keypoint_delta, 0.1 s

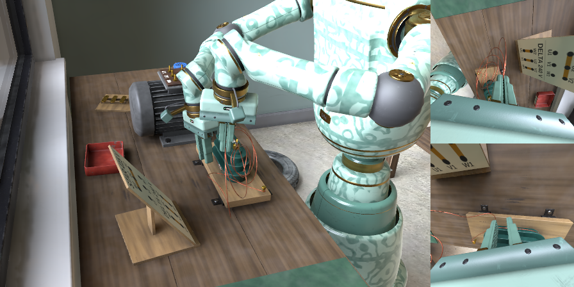R -22 617 1016, 13 99 -11, -50 16 85, 20. L 25 477 834, -4 99 14, -99 -5 10, 1. Base. Camera 716, 0 49 87, 100 0 0

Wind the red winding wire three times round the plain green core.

R497491505506497492493501507 L500500500505500500496500500 B500500500
